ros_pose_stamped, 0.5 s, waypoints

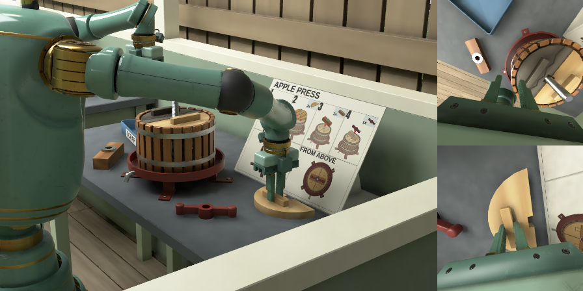R 561 -334 777, 0 0 -100, 100 -10 0, 17. L 460 113 996, -1 0 -100, 20 -98 0, 36. Base. Camera -470 -1376 1404, 60 74 -32, 78 -63 0
right_pose: {position: {x: 0.5612, y: -0.3338, z: 0.7768}, orientation: {x: -0.741, y: -0.671, z: 0.002, w: 0.002}}
right_gripper: {position: 0.0174}
left_pose: {position: {x: 0.4603, y: 0.1133, z: 0.9961}, orientation: {x: 0.995, y: 0.101, z: -0.005, w: 0.001}}
left_gripper: {position: 0.0355}
base: {forward: 0.0000, left: 0.0000, turn_left: 0.000}

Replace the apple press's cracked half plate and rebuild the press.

right_pose: {position: {x: 0.5612, y: -0.3343, z: 0.7758}, orientation: {x: -0.741, y: -0.671, z: 0.003, w: 0.001}}
right_gripper: {position: 0.0000}
left_pose: {position: {x: 0.4856, y: 0.0506, z: 1.0284}, orientation: {x: 1.000, y: -0.022, z: -0.003, w: 0.004}}
